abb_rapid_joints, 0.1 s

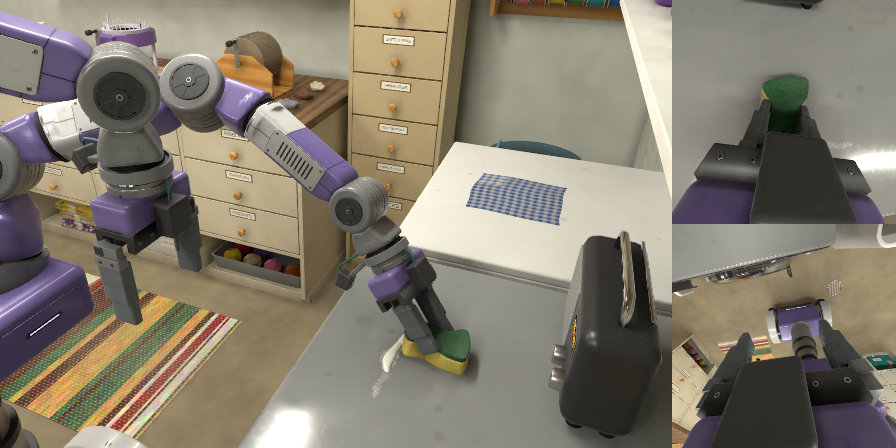R joints -41 38 -6 87 -13 68 42, 424 66 199, 0 0 -100, 0 -100 0, 94. L joints 31 58 26 68 -39 22 -9, 696 299 27, 62 -16 -77, -19 -98 5, 39. Torso joints 206. Camera 793 -295 553, -34 80 -50, 92 40 0
T_ROB_R: MoveAbsJ [-40.5,37.6,-6.2,87.1,-13.5,67.8,41.6], vmax, fine, tool0;
T_ROB_R: g_MoveTo 94.0;
T_ROB_L: MoveAbsJ [31.0,57.9,26.2,67.8,-39.0,21.8,-9.2], vmax, fine, tool0;
T_ROB_L: g_MoveTo 39.3;
Set_torso [205.6];

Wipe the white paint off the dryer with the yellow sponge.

T_ROB_R: MoveAbsJ [-40.5,37.7,-6.2,87.0,-13.5,67.8,41.6], vmax, fine, tool0;
T_ROB_L: MoveAbsJ [32.4,58.5,27.6,66.5,-40.0,23.3,-9.8], vmax, fine, tool0;
T_ROB_L: g_MoveTo 37.4;
